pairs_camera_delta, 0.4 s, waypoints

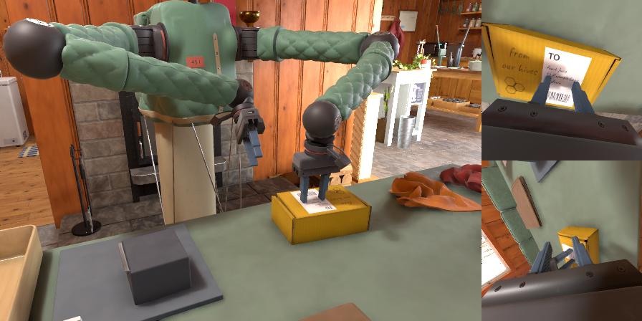R 40 -8 883, 22 89 -41, -18 45 87, 40. L 188 93 869, -1 91 41, -96 11 -26, 41. Base. Camera 470, -1 -94 -33

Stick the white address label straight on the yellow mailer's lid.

R: position x=-1 y=+1 z=-1 rotation rx=+0.1 ry=+0.1 rz=+0.0 | L: position x=-1 y=+9 z=+4 rotation rx=-0.5 ry=+0.0 rz=+0.1 | base forward=+0 left=+0 turn_left=+0.0
